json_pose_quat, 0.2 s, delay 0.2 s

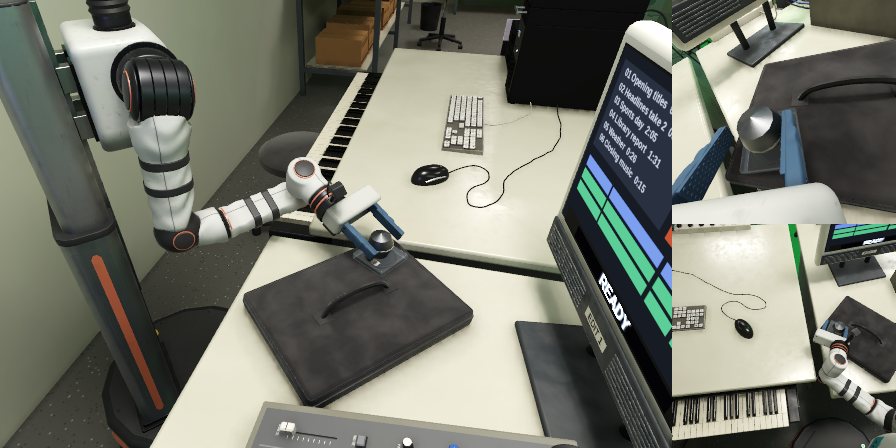R 351 -383 73, 24 -88 -40, -97 -26 0, 72. Camera -50 -908 641, 41 68 -61, 86 -52 0
{"arm": {"position": [0.351, -0.383, 0.073], "rotation": [0.331, 0.665, -0.510, 0.434], "gripper": 0.072}}

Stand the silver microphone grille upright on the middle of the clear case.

{"arm": {"position": [0.343, -0.385, 0.076]}}
